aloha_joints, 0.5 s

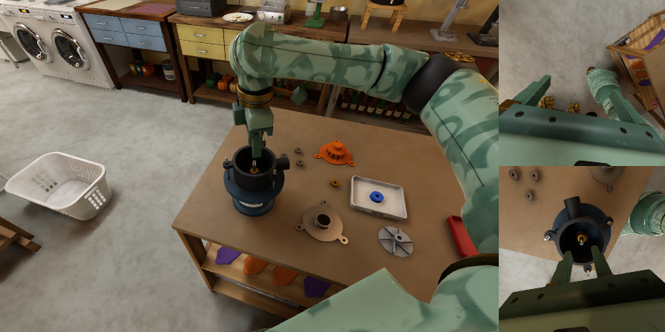R joints 91 41 -83 103 128 -118 22, 465 -189 224, 0 0 -100, -98 20 0, 36. L joints 131 71 -107 104 154 -132 81, 404 402 358, 0 0 -100, 0 -100 0, 110. Torso joints 389. Base. Head -23 48. Camera 121 -30 574, 61 -26 -74, -39 -92 0
[2.284, 1.247, -1.861, 1.815, 2.684, -2.303, 1.418, 1.00, 1.585, 0.724, -1.441, 1.801, 2.232, -2.053, 0.391, 0.32, 0.389, 0.000, 0.000, 0.000, -0.400, 0.840]

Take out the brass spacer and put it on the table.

[2.284, 1.247, -1.861, 1.815, 2.684, -2.303, 1.418, 1.00, 1.451, 0.719, -1.437, 1.788, 2.065, -1.961, 0.326, 0.32, 0.389, 0.000, 0.000, 0.000, -0.400, 0.840]
